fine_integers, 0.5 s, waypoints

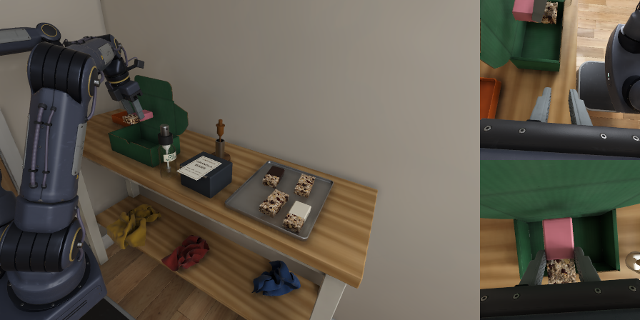R 488 19 151, 31 0 -95, -1 -100 0, 42. L 429 217 187, 0 -57 -82, -100 0 0, 26. Base. Camera -54 -710 460, 76 42 -49, 51 -86 6
48774,1873,15127,31010,-146,4880,4240,42919,21674,18669,18720,-18756,5940,2600,0,0,0

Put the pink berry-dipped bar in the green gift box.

49366,5402,12242,31041,-140,4922,4054,42926,21696,18659,18720,-18761,5944,2600,-5,19,3
